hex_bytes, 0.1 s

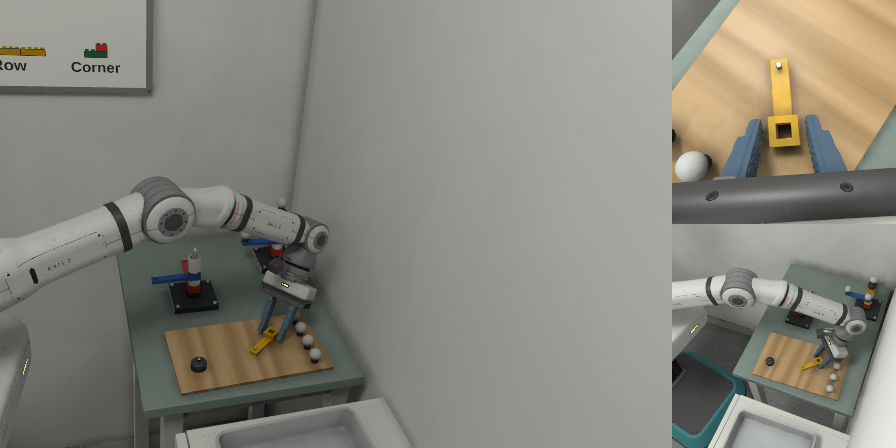R -7 939 1164, -24 86 -45, -88 0 48, 38. Camera 968, 7 49 87, 99 -14 0

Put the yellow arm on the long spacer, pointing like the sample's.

800800800800800800A7F
